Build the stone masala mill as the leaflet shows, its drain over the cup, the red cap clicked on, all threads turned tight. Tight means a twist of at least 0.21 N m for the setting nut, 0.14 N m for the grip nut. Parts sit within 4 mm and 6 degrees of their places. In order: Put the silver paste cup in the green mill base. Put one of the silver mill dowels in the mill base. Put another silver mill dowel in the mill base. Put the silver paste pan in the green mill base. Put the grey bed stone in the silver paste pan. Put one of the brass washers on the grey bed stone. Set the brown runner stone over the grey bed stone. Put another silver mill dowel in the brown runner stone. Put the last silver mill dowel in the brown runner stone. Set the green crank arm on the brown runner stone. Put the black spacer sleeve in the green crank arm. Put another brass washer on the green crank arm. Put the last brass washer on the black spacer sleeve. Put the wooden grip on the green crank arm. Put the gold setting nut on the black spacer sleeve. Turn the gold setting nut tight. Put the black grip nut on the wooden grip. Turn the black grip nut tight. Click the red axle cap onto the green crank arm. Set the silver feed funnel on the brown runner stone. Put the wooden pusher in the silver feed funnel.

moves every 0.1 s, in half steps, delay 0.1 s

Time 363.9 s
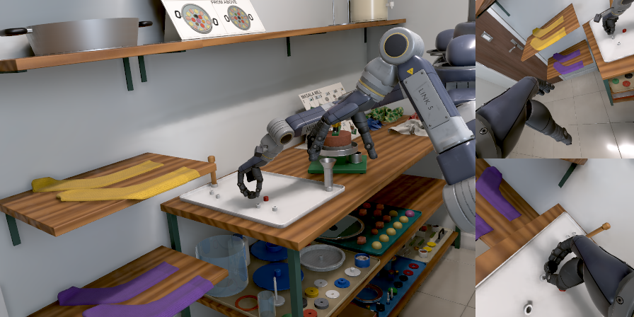C516 R505622597499600500412499548021t515527625i524564625m506563625r490541557l478541552e597565619 L549565469501600500593500464096t515512623i521394624m504394625r487393622l472396602e594575418

R572448582500488500500t501511497i499495499m500494498r500501499l500501499e569490588
R574450583500490498500r500501499e577490579
R574452585500490498500e582488572
R574454585498488498500r500501499e584490562
R574456585498488498500e588488555
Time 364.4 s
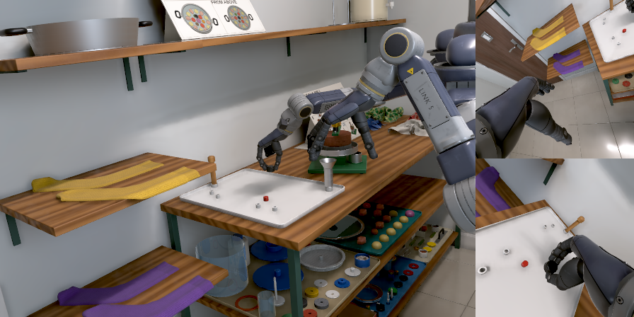C516 R525609620500600500408500538020t515528624i524564625m507563626r490543556l478542551e619563641 L549565469501600500593500464096t515512623i521394624m504394625r487393622l472396602e594575418

R574456585498490500500e589486547
R574458587500490500500e590486539
R574460587500490500500e590484531
R574460585500490500500t500509498
R574460585500490500500t500508498i500496499m499495498
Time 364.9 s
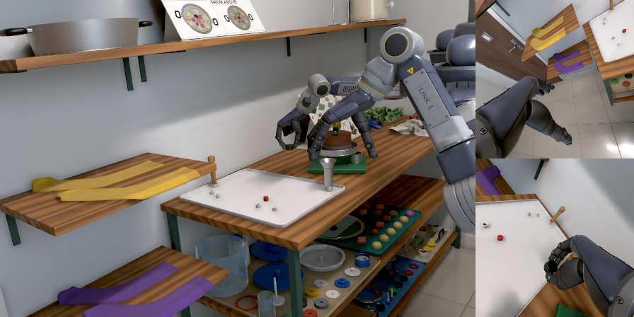C516 R543599641499600500405499530021t515528624i524564625m507563626r490543556l478542551e645559651 L549565470501600500593500464096t515512623i521394624m504394625r487393622l472396602e593575418

R574462585498490498500t500507498
R574462585498490498500e570488505
R574462587500490500500e565486502
R576462587500490500500e557490498
R576464585500490500500e547492496
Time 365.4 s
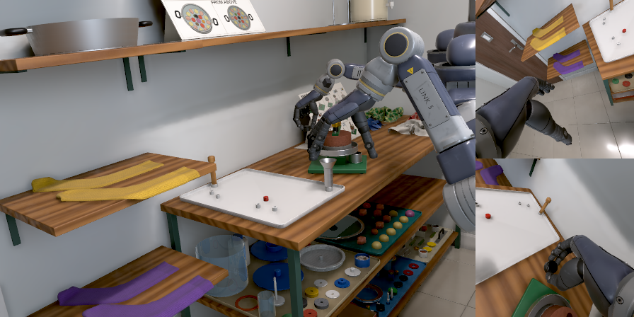C516 R563589665500600500402500521021t515527624i524564625m506562625r490543556l478542551e664557652 L549565470500600500593500464096t515512623i521394624m504394625r487393622l472396602e593575418

R574466585500490500500e537490497
R576466585500490498500e529488497
R576466585500490498500e523484498
R576468585500488500500e512484500
R574468585502488500500e506480501
